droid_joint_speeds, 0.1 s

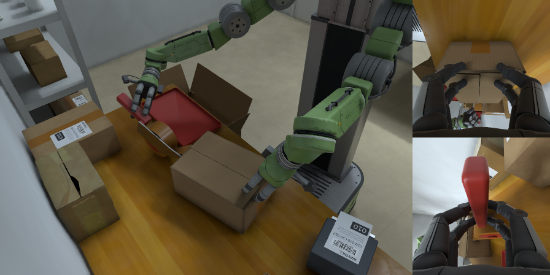R joints 37 0 50 28 105 -82 84, 635 -324 889, 81 55 -22, 3 -41 -91, 15, tips 18 -16 146, 18 15 146, -18 16 146, -18 -16 146. L joints 4 19 33 51 71 -127 -128, 606 130 872, 4 -43 -90, 100 9 0, 55, tips 19 35 146, 18 -36 147, -18 -35 146, -18 34 146. Torso joints 709. Base. Camera 1046 423 1536, -49 -53 -69, -68 73 -7

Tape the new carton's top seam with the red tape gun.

[-0.03, -0.16, 0.20, 0.11, -0.06, 0.01, 0.16, 1.00, 0.000, 0.000, 0.000, 0.000, 0.010, 0.008, 0.000, 0.000, 0.000, 0.000, -0.004, 0.011, 0.01, 0.01, -0.02, -0.01, 0.00, 0.01, -0.02, 0.56, 0.000, 0.000, 0.000, 0.000, 0.000, 0.000, 0.000, 0.000, 0.000, 0.000, 0.012, 0.001, 0.000, 0.000, 0.000, 0.00]
